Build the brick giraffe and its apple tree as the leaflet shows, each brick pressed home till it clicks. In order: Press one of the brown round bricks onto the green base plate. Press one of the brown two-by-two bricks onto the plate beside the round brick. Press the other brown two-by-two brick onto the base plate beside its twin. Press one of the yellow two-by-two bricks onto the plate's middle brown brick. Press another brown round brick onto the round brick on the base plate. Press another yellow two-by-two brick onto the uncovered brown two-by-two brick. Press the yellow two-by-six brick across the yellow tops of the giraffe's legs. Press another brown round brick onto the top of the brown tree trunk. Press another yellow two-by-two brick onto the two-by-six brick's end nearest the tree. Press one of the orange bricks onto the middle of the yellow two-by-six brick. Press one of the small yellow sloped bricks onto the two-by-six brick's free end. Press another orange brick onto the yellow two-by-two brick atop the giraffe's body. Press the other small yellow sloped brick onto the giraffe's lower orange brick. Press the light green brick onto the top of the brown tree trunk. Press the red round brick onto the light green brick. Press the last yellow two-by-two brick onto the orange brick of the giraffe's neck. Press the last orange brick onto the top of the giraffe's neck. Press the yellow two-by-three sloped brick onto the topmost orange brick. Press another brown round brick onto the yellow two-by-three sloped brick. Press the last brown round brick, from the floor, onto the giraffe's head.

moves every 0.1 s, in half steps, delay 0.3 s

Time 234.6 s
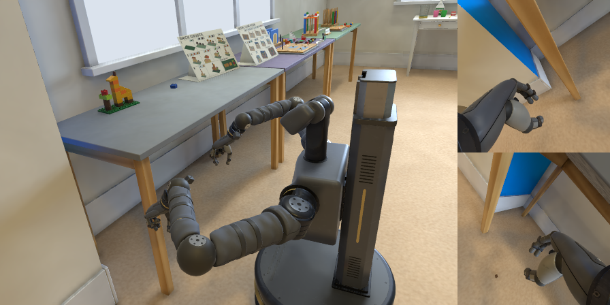C526 R480681585500600500401500514034t515522624i524572626m507571625r490540566l479539560e570635630 L427693488500600500592500461034t515478625i524428625m506429625r490460566l479461559e471645400

R500546500e500546500 L500544500e500544500
R500542500e500544500 L500544500e500544500
R500542500e500544500 L500544500e500544500
R500544500e500544500 L500542500e500544500
R500544500e500544500 L500542500e500544500
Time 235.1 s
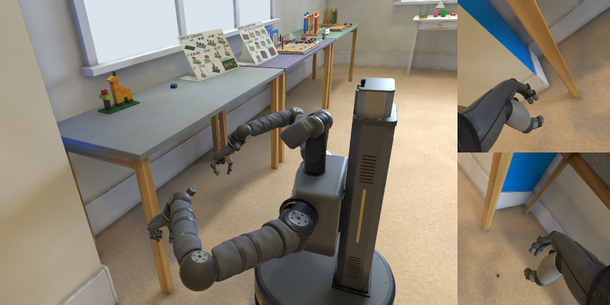C526 R480693585500600500401500514034t515522624i524572626m507571625r490540566l479539560e570647630 L427706488500600500592500461034t515478625i524428625m506429625r490460566l479461559e471657400

R500542500e500542500 L500544500e500544500
R500540500e500542500 L500542500e500542500
R500534500e502538499 L500534500e500538500
R500522500e502530499 L500522500e500530500
R500510500
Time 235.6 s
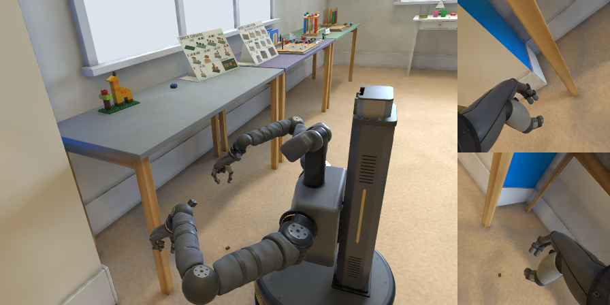C526 R480705585500600500401500514034t515522624i524572626m507571625r490540566l479539560e570659630 L427718488500600500592500461034t515478625i524428625m506429625r490460566l479461559e471669400

hold
hold
hold
hold
hold
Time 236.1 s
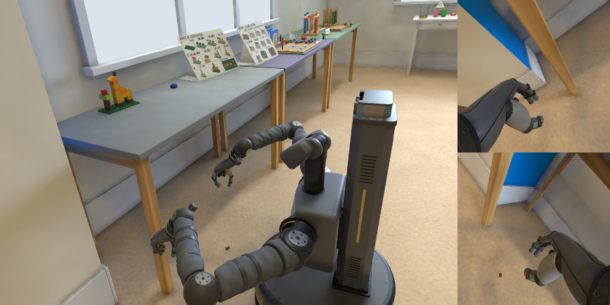C526 R480708585500600500401500514034t515522624i524572626m507571625r490540566l479539560e570663630 L427720488500600500592500461034t515478625i524428625m506429625r490460566l479461559e471673400

Rt500497501i500504501m499497499
Rt500487502i498515502m498484489
Rt500476501i495524501m498476472
Rt500472498i493524498m500478457
Rt500478497i494519496m501491465
Rm501499483
Rm501499494
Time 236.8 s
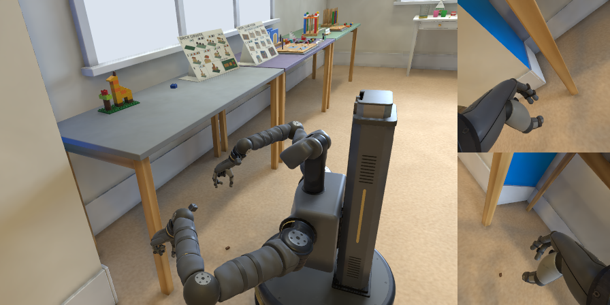C526 R480708585500600500401500514052t515504626i520592628m505549604r490540566l479539560e570663630 L427720488500600500592500461034t515478625i524428625m506429625r490460566l479461559e471673400

Rm500499496
hold
R500506500t500511501i499494501
R501524502498502501500t500517501i499488501
R500548506496506501500t500515501i499488501
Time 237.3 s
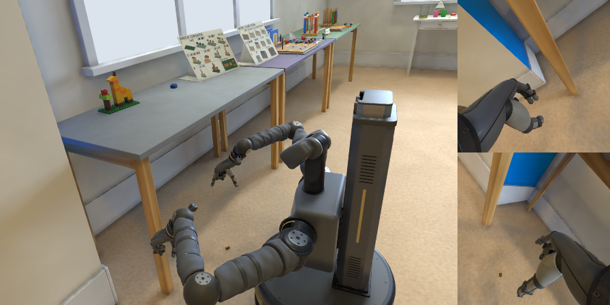C526 R480708585500600500401500514071t515488623i516604624m506544575r490540566l479539560e570663630 L427720488500600500592500461034t515478625i524428625m506429625r490460566l479461559e471673400

R499576509494512502500t500513500i500493499
R499598509490518501500t500514500i500492499
R500612513484524503500t500514500i500491499e501544508
R501620515483530506500t500511500i500489500e501548508
R501624515484532508500t500502500i500488500e493554505
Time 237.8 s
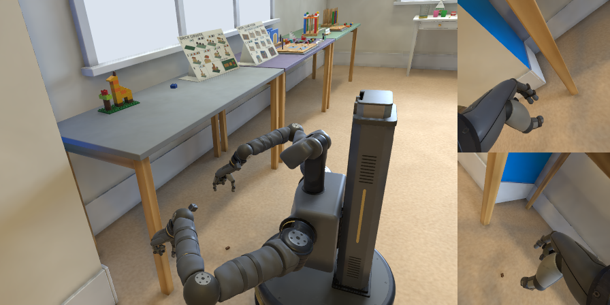C526 R480721587499600496402500520044t515508624i515590626m506544574r490540566l479539560e570670632 L427720488500600500592500461034t515478625i524428625m506429625r490460566l479461559e471673400

R500624513482534508500t500501500i500495500
R500622513481536511500t500501500i500495500
R501622515483536512500t500503500
R501622515483534512500t501503500i501495500r500500499e487570494
R500622513485534512500t501500500i500499500e484570491
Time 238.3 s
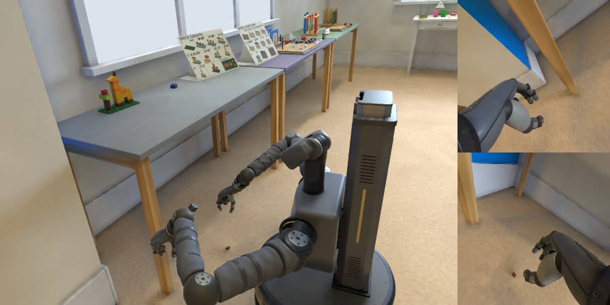C526 R479754590490598481412500548026t515519624i515575625m506544574r490540566l479539560e569685633 L427720488500600500592500461034t515478625i524428625m506429625r490460566l479461559e471673400

R502618512488530513500t500505499i500495499e487576486
R501610510489526512500t499500500i499500500e490576482
R499592511493520509500t500499500i500501500e490562482
R501572508494514506500e490546484
R500550506498510505500t500499500
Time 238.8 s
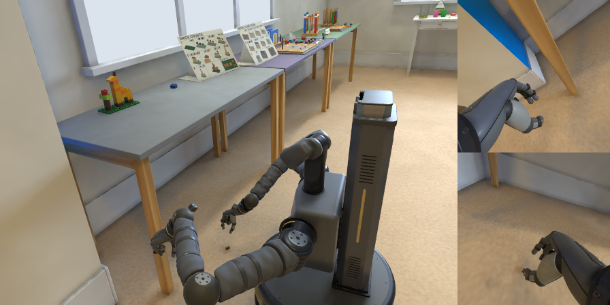C526 R479790593471592473432500573019t515523624i515571625m506544574r490540566l479539560e566705630 L427720488500600500592500461034t515478625i524428625m506429625r490460566l479461559e471673400

R499534504
R498516501
hold
R500498500
hold
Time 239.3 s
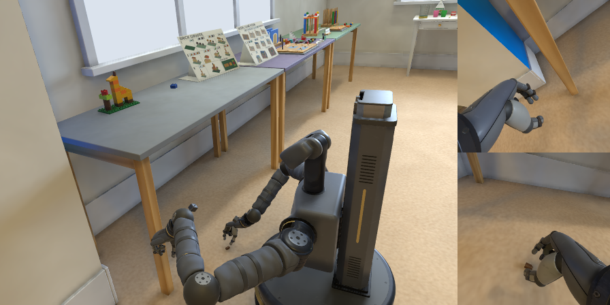C526 R479803594466590473437500578022t515521624i515573625m506544574r490540566l479539560e564714627 L427720488500600500592500461034t515478625i524428625m506429625r490460566l479461559e471673400

hold
R497512499500502500500
R497528499
R499540498500506500500
R502542499500510500500
R502536499500508500500
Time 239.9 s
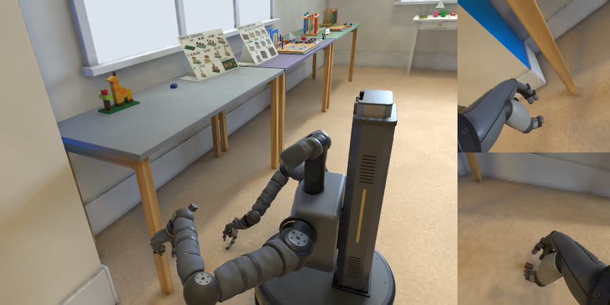C526 R478806594466590473438500578022t515521624i515573625m506544574r490540566l479539560e563716626 L427720488500600500592500461034t515478625i524428625m506429625r490460566l479461559e471673400

R500524500e490514491
R500512500500502500500e492504496
R500504500e496500499
hold
hold
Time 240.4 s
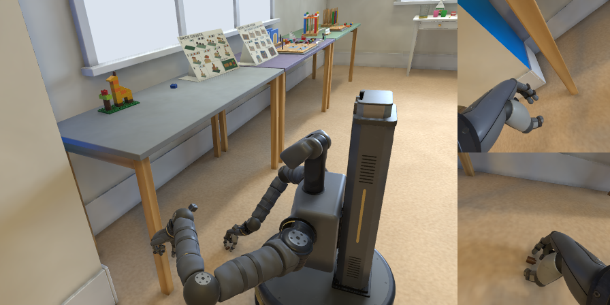C526 R478814594464590475442500582022t515521624i515573625m506544574r490540566l479539560e561721623 L427720488500600500592500461034t515478625i524428625m506429625r490460566l479461559e471673400

R500498500500498500500
hold
R500498500501498502500
hold
hold
hold
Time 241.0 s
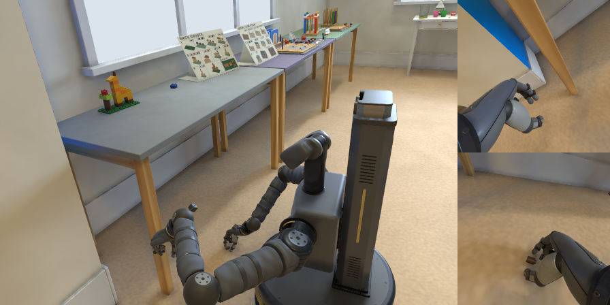C526 R478813594464590474442500581022t515521624i515573625m506544574r490540566l479539560e561721623 L427720488500600500592500461034t515478625i524428625m506429625r490460566l479461559e471673400

Rt500504500i500496500
hold
Rt500504500i499496500
Rt500504500i499496500
Ri500496500
Rt500503500i500495500
Rt500503500i500495500
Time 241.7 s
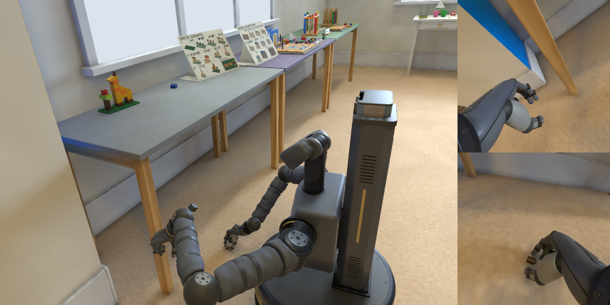C526 R478813594464590474441500581016t515525624i515569625m506544574r490540566l479539560e561721623 L427720488500600500592500461034t515478625i524428625m506429625r490460566l479461559e471673400

Rt500503500i500495500
Rt500504500i501495500
Ri501495500
Rt500504500i501495500
Rt500499500i500499500
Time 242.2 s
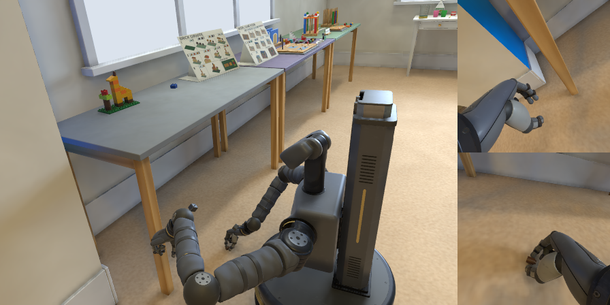C526 R478813594464590474442500581007t515530624i515561626m506544574r490540566l479539560e561721623 L427720488500600500592500461034t515478625i524428625m506429625r490460566l479461559e471673400

Rt500504499i500495498l500500499
Rt501508498i501491497m500500497r500500497l500500497
R497496499506500492500t501510497i501491497l501500497
R495490498514500480500t501511497i502491497m500500497r500500497
R494486496520500472500m500500497r500500497l501501498
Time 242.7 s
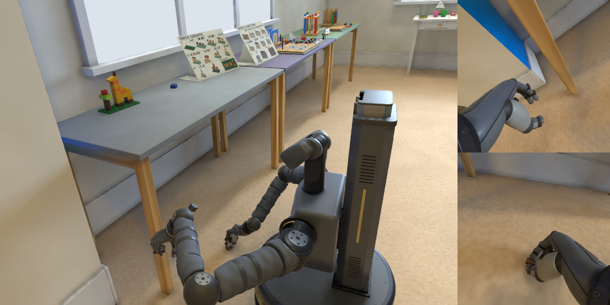C526 R478813594464590474442500581005t515531624i516558625m506544574r490540566l478540559e561721623 L427720488500600500592500461034t515478625i524428625m506429625r490460566l479461559e471673400

R494488496521500469500m500500497l501500498
R494492496521500469500i501491497m500500497r500500497l500500498e444484484
R494494496522500471500m500500497r500501497l500500498e442486478
R494494496522500471500
R494494496521500469500m500500497r500501498l500501498
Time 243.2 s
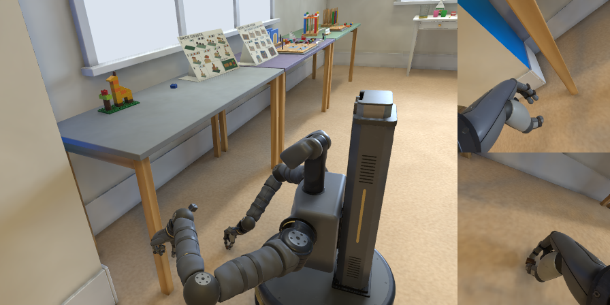C526 R478811594484598488442500581004t515532624i517557625m506544569r490540561l479540555e549717621 L427720488500600500592500461034t515478625i524428625m506429625r490460566l479461559e471673400

R495498498523500469500
R492498496523500469500m500500497r500501498l500501498
R494500496521500469500
R494502496521500469500e448502454
R494502496522500471500m500501499r500501499
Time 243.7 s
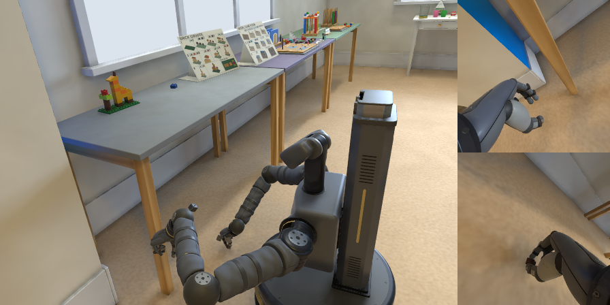C526 R478810594512599509441500581004t515532624i516557625m506544565r490541558l478541552e535716612 L427720488500600500592500461034t515478625i524428625m506429625r490460566l479461559e471673400

R492502496522500471500
R494506496521500469500
R494508496521500469500
R495510498522500471500
R497512497522500471500
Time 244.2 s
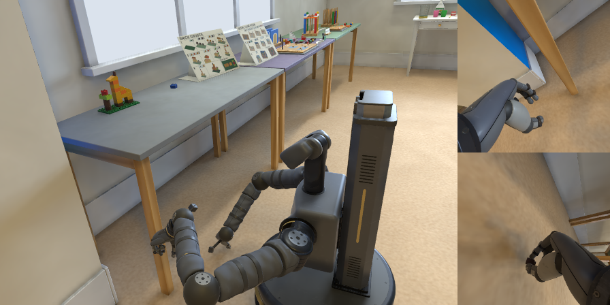C526 R477810593539588528441500581004t515532624i516557625m506545563r490542556l478541551e522719599 L427720488500600500592500461034t515478625i524428625m506429625r490460566l479461559e471673400

R497508497517500477500
R499504498
hold
hold
hold
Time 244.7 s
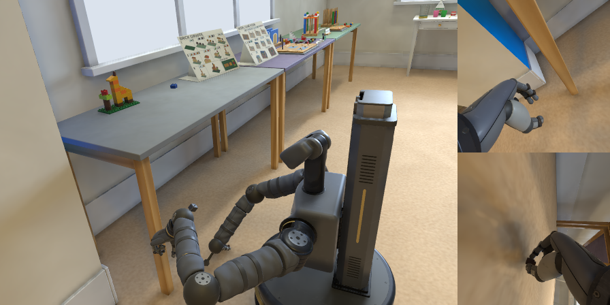C526 R477812593558570542442500581004t515532624i516557625m506545563r490542556l478541551e516725584 L427720488500600500592500461034t515478625i524428625m506429625r490460566l479461559e471673400

Rt501505499i501496499
Rt500501500i500499500
R500502500t500498500i500501500
Rt500497500i499502500
Rt500496500i499504500
Rt500493500i499510500m500500502r500499502l500499501
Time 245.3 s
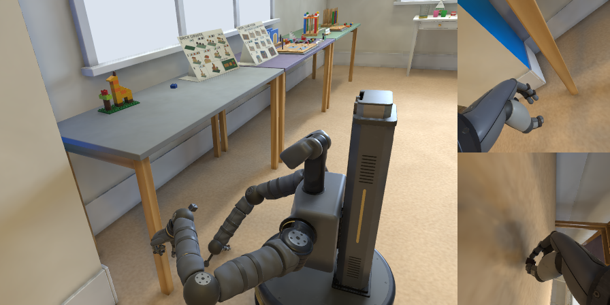C526 R477812593558570542442500581006t515532624i516558626m506545563r490542556l478541551e516725584 L427720488500600500592500461034t515478625i524428625m506429625r490460566l479461559e471673400

Rt500493500i499511500m500497504r500497503l501497503
Rm500499505r500499506l501498505
Rm500499508r500499504
Rr500500503l500500502
Rm500500505r500500502l500500502
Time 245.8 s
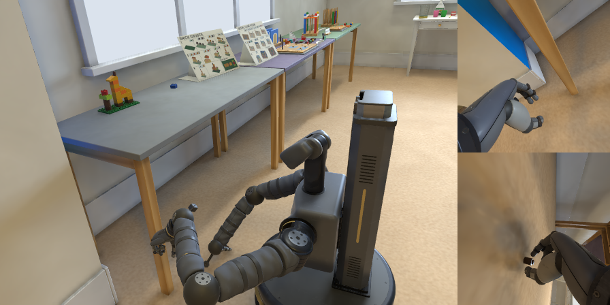C526 R477812593558570542442500581018t515523624i515569626m506543566r490540558l479539553e517725584 L427720488500600500592500461034t515478625i524428625m506429625r490460566l479461559e471673400

Rr500500502
Rm500500502r500500502
Rr500500502l500500502
Rr500500502
R500498500
R500490500
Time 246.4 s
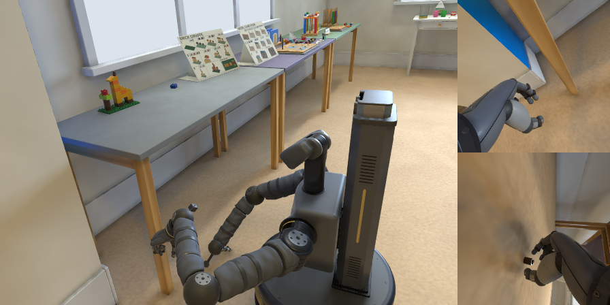C526 R477812593558570542442500581020t515522624i515572626m506543574r490540565l478539558e516725584 L427720488500600500592500461034t515478625i524428625m506429625r490460566l479461559e471673400

R500478500
R500472500
R498472501e494476513
R500478500496496506500
R503486501488492515500
R505492502479486524500
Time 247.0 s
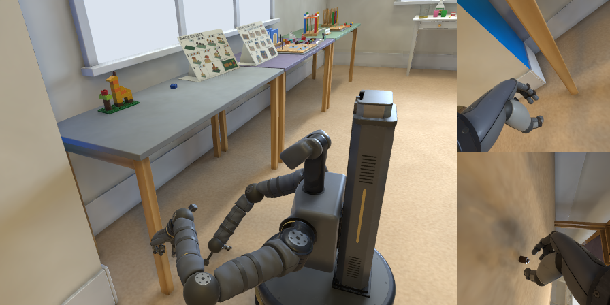C526 R477808593558570542442500581020t515522624i515572626m506543574r490540566l478539559e516721587 L427720488500600500592500461034t515478625i524428625m506429625r490460566l479461559e471673400

R505492502472480535500
R505494502463476540500
R506494504459476540500
R508494504458478538500e581474580
R506494504461478533500
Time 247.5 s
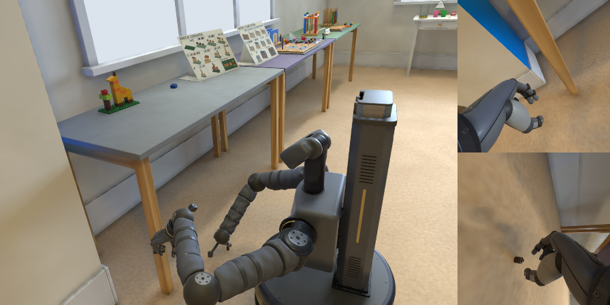C526 R477805593532589532430500571020t515522624i515572626m506543574r490540566l478539559e526713606 L427720488500600500592500461034t515478625i524428625m506429625r490460566l479461559e471673400

R503496503467482526500
R503498503475486519500
R503498503485492512500
R501498502493496505500
hold
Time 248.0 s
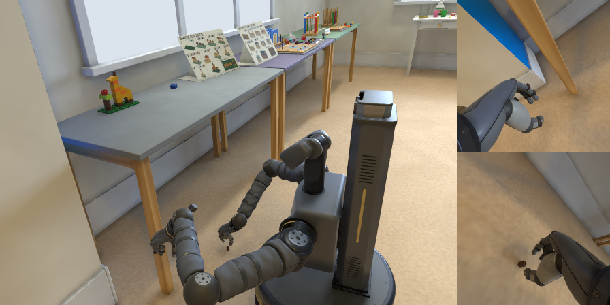C526 R477804593503600505419500558020t515522624i515572626m506543574r490540566l478539559e545709622 L427720488500600500592500461034t515478625i524428625m506429625r490460566l479461559e471673400

hold
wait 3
R501502502
hold
hold
hold
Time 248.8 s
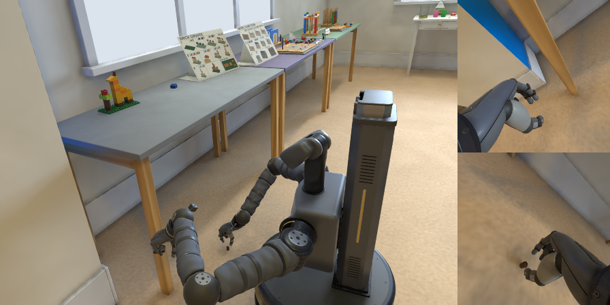C526 R477804593500600500417500556020t515522624i515572626m506543574r490540566l478539559e547709623 L427720488500600500592500461034t515478625i524428625m506429625r490460566l479461559e471673400

Rt500499500i500502500m500501501
Rt500492502i501510502m499501510
Rt500480501i503521501m498514534
Rt501474500i506527499m499542547
Rt500475497i506521497m500554538
Rt500484497i506513497m502546516
Rm502525502
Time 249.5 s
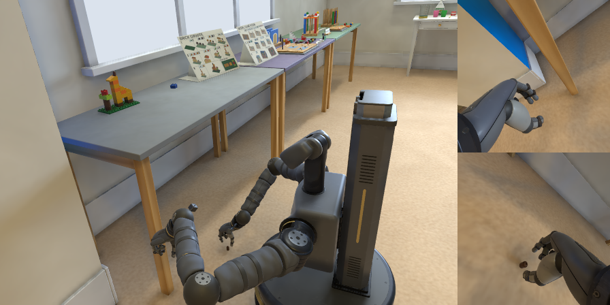C526 R477804593500600500417500556045t515509626i517588627m505549599r490540566l478539559e547709623 L427720488500600500592500461034t515478625i524428625m506429625r490460566l479461559e471673400

Rm501511499
Rm500505499
R502508499t500508501i500493500m500491499
R507526495t500511501i500489500m500488500e494510494
R506536494500502500500t500514501i500490500m500488500
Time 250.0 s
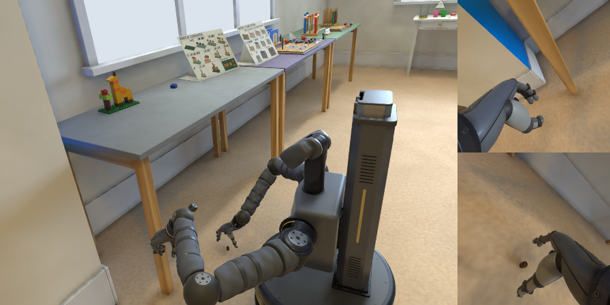C526 R477804593500600500417500556096t515488623i524603625m507605626r490540566l478539559e547709623 L427720488500600500592500461034t515478625i524428625m506429625r490460566l479461559e471673400

R503534497t500513500i500490499m500488500
R502524499t500513500i500489500m500488500
Rt500513500i500488500m500488500
Rt500512500i500488500m500488500
Rt500510500i500488500m500488500
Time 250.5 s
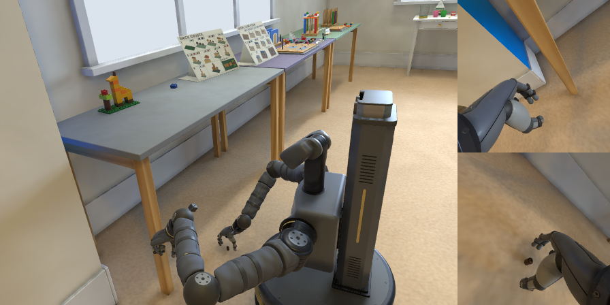C526 R478811592500600500417500556068t515505624i523588625m506588625r490540566l478539559e546713621 L427720488500600500592500461034t515478625i524428625m506429625r490460566l479461559e471673400

Rt500509500i500495500m500493500
R500500500t500502500i500495500m500495500
Rt500503500i500497500m500497500
Ri500498500
Rt500507499i500497499m500497499r500501498l501501498
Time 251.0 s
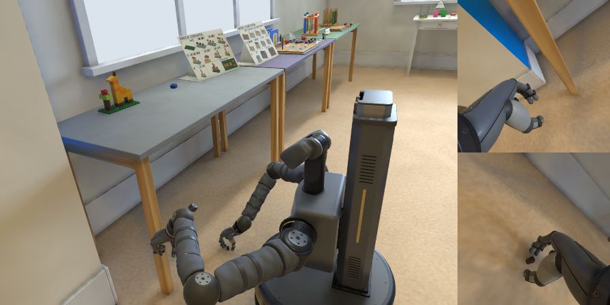C526 R478812592500600500417500556035t515522624i523572625m506571625r490540566l478539559e546713621 L427720488500600500592500461034t515478625i524428625m506429625r490460566l479461559e471673400

Rt500505500i500495500m500495500r500500501l501500501
Rt500504500
Rt500503500i500496500m500496500
Rt500504500i500495500m500495500
Rt500504500i500495500m500495500
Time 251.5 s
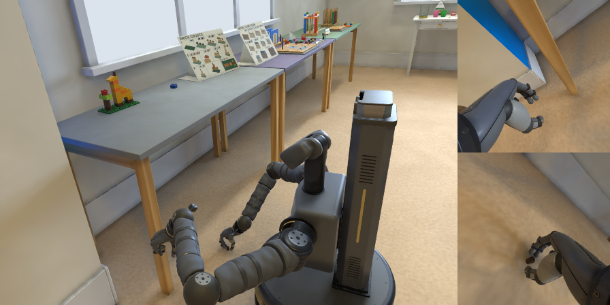C526 R478812592500600500417500557024t515527624i523566625m506566625r491540565l479539559e546713621 L427720488500600500592500461034t515478625i524428625m506429625r490460566l479461559e471673400

Rt500504500i500495500m500495500
Rt500504500i500495500m500495500
Rt500504500i500495500m500495500
Rt500499500i500495500m500499500
Rt500504499i500498499m500499499r500500499l500500499
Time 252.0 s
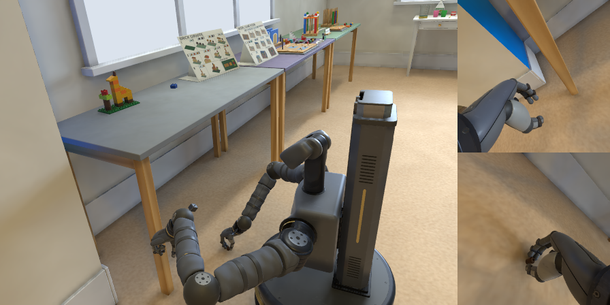C526 R478812592500600500417500556012t515532624i524559625m506559625r491540566l479539560e546713621 L427720488500600500592500461034t515478625i524428625m506429625r490460566l479461559e471673400

Rt501509497i499498498m500497498r500500497l500500498
Rt501509498i499499499m500498499l500500497
Ri499497499m500497499r500500497
Rr499500497l501500497
hold
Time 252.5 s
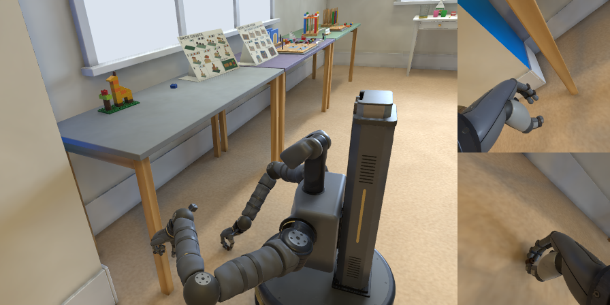C526 R478812592500600500417500556009t515533624i524557625m506557625r491540565l479539559e546713621 L427720488500600500592500461034t515478625i524428625m506429625r490460566l479461559e471673400

Rm499496498r500500497l500501498
R500498500i499495499l500501498
R500484500r500501498
R500466500500498500500t500508498r500501498l500501498
R498440501500494500500e508458518
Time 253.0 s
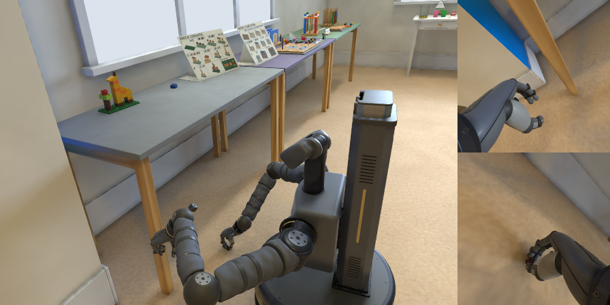C526 R478812592500600500417500556009t515534624i524558626m506557625r490540560l479540555e546713621 L427720488500600500592500461034t515478625i524428625m506429625r490460566l479461559e471673400

R499416498499492498500e515442524
R501396496500490500500r499501499l500501499e522434526
R502386493500486500500t501509497i499495498e527434524
R501380491499484498500m500496499r500501499l500501499e531430523
R501380491499482498500r500501499e532430519
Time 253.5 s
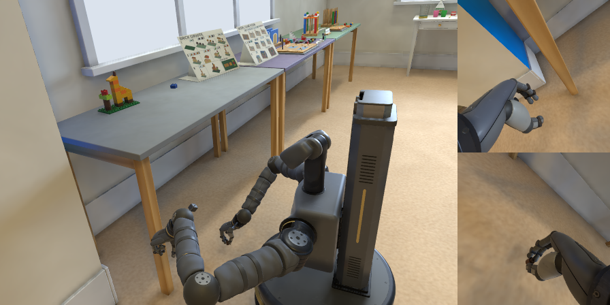C526 R478796592500600500415500553009t515534624i524557626m506557625r490541558l479541552e550701626 L427720488500600500592500461034t515478625i524428625m506429625r490460566l479461559e471673400

R501380491500482500500r500501499e535432515 Le500500500
R501380491498482501500m500496498r500501499e541436513
R501378491498482501500e536440507
R501380491499480498500e535444505
R501380491499482498500e535448503
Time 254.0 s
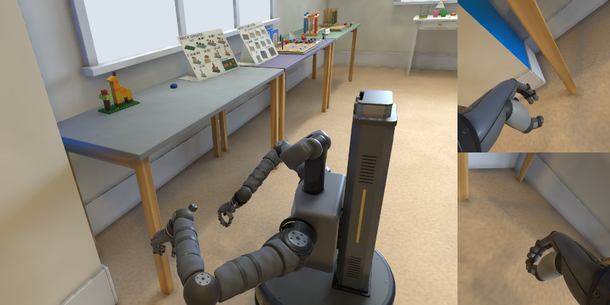C526 R479764590500600500408500539008t515534624i524557626m506557625r490542557l478542551e559683631 L427720488500600500592500461034t515478625i524428625m506429625r490460566l479461559e471673400

R501378491500484500500e529450498
R501384489500484500500e524452496
R501390491499486498500
R502404493499488498500
R502422495500492500500
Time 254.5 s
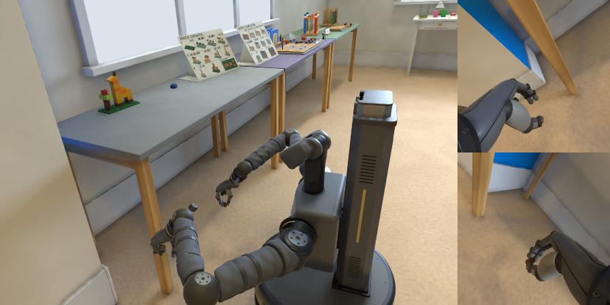C526 R479731588500600500403500523008t515534624i523557626m506557625r490543556l478542551e568669631 L427720488500600500592500461034t515478625i524428625m506429625r490460566l479461559e471673400

R501444496500496500500
R499462498
R500480500
hold
hold
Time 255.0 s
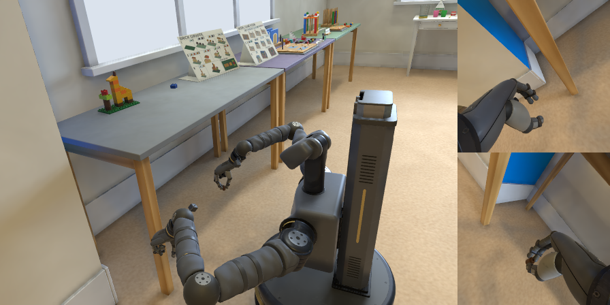C526 R479709586500600500401500515008t515534624i523557626m506557625r490543556l478542551e570663630 L427720488500600500592500461034t515478625i524428625m506429625r490460566l479461559e471673400

R499502498500498500500
hold
R500500500
hold
R500496500 L500496500
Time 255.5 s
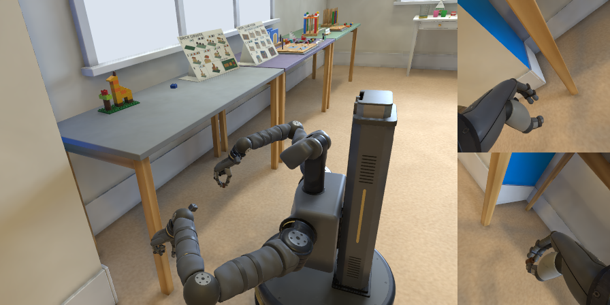C526 R479707586500600500401500514008t515534624i523557626m506557625r490543556l478542551e570663630 L427720488500600500592500461034t515478625i524428625m506429625r490460566l479461559e471673400

R500492500e502486499 L500492500e500490500
R500484500e502478499 L500484500e500482500
R500478500e500476500 L502478499e500478500
R500472500e500472500 L502472499e500472500
R500466500e500466500 L500466500e500466500
R500460500e500462500 L500460500e500462500
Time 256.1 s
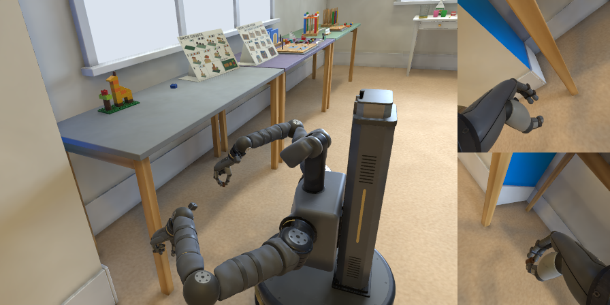C526 R479704586500600500401500514008t515534624i523557626m506557625r490543556l478542551e570659630 L427717488500600500592500461034t515478625i524428625m506429625r490460566l479461559e471670400

R500454500e500460500 L500456500e500460500
R500448500e500456500 L500450500e500456500
R500452500e500456500 L500452500e500456500
R500458500e500456500 L500456500e500456500
R500458500e500456500 L500458500e500456500
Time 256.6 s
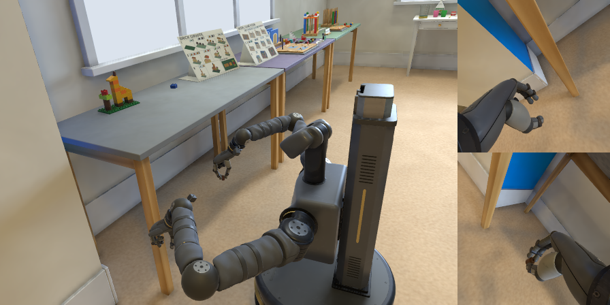C526 R479692586500600500401500514008t515534624i523557626m506557625r490543556l478542551e570648629 L427706488500600500592500461034t515478625i524428625m506429625r490460566l479461559e471659400

R500454500e500456500 L500454500e500456500
R500456500e500456500 L500456500e500456500
R500458500e500456500 L500458500e500456500
R500458500e500458500 L500458500e500458500
R502456499e500458500 L500456500e500458500
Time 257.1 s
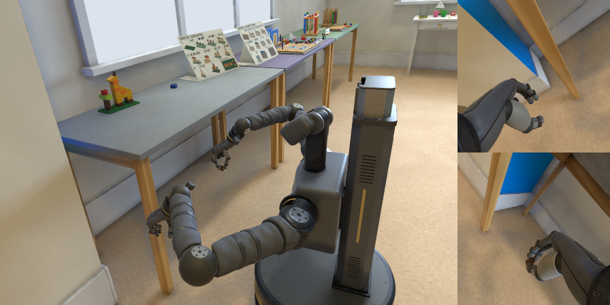C526 R479681586500600500401500514008t515534624i523557626m506557625r490543556l478542551e570636629 L427694488500600500592500461034t515478625i524428625m506429625r490460566l479461559e471647400

R500456500e500456500 L500454500e500456500
R500458500e500456500 L500458500e500456500
R500458500e500458500 L500458500e500458500
R500458500e500460500 L500458500e500460500
R500458500e500460500 L500460500e500460500
